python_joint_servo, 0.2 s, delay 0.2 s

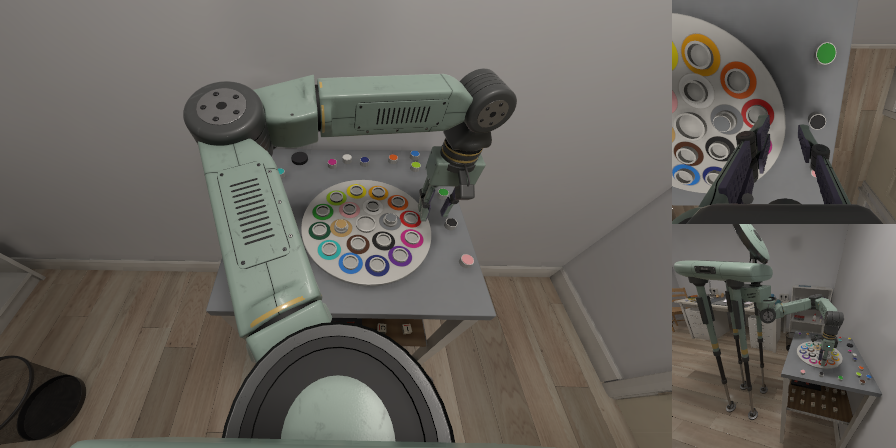R joints -30 103 85 113 76 89 97, 624 -209 863, 0 0 -100, 0 -100 0, 36. Torso joints 604. Base. Head 1 53. Camera 230 1 1325, 60 1 -80, 2 -100 0
arm.servo_j([-0.522, 1.795, 1.490, 1.965, 1.330, 1.559, 1.695])
arm.gripper.move(0.036)
torso.move(0.604)
base.move(0.000, 0.000, 0.000)
head.move(0.016, 0.925)

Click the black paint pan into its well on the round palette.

arm.servo_j([-0.382, 1.788, 1.527, 1.886, 1.349, 1.541, 1.639])
head.move(0.014, 0.924)
